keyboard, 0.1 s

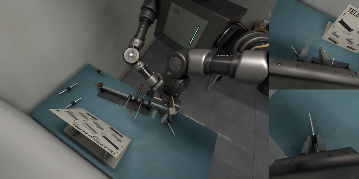R 290 824 305, 21 82 -53, -93 0 -37, 18. L 150 550 217, -13 94 -32, -93 -1 36, 34. Base. Camera 861, 6 83 55, 100 -8 0

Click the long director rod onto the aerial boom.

R> a2 r20 w1 e1 x18
